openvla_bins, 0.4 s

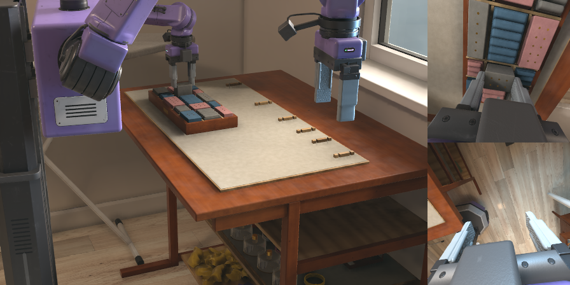R 209 -67 1127, 1 93 37, 22 36 -91, 94. L -99 -192 2068, 1 93 37, -92 15 -37, 49. Base. Camera 679, -1 -93 -37

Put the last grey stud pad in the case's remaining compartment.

128 128 128 128 128 128 255 128 140 133 128 128 128 109 128 128 128
